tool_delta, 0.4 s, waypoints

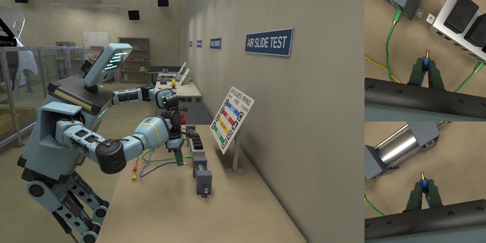R 4 509 1020, 22 97 -4, -23 2 -97, 14. L -16 511 1391, 19 98 8, 35 1 -94, 14. Base. Camera 634, 1 30 96, 100 -3 0

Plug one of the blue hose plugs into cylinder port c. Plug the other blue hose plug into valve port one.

R483414536506500473486 L502520540494500529487 B500500500
